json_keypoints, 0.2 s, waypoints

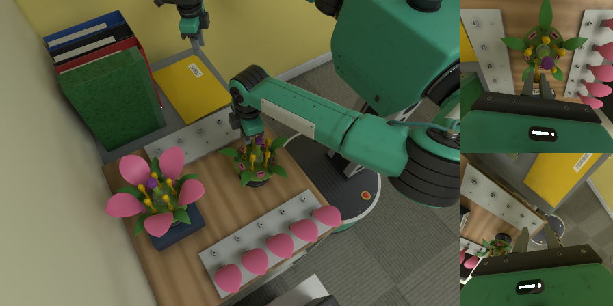R 517 -341 1087, -8 4 -100, -63 -77 2, 34. L 543 -18 1021, 1 1 -100, 17 99 1, 13. Base. Camera 799 349 1716, -24 -43 -87, -87 50 -1
{"right": {"points": [526.6, -346.2, 1206.2, 534.3, -320.1, 1086.3, 500.1, -361.9, 1087.2]}, "left": {"points": [541.8, -18.8, 1140.7, 545.5, -1.6, 1020.9, 539.8, -34.2, 1020.6]}, "base": [0.0, 0.0, 0.000]}

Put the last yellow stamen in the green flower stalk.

{"right": {"points": [526.6, -345.9, 1206.2, 534.3, -319.9, 1086.2, 500.2, -361.8, 1087.1]}, "left": {"points": [540.6, -18.2, 1125.6, 544.0, -8.0, 1005.6, 540.5, -27.7, 1005.5]}, "base": [-0.1, 0.0, 0.000]}
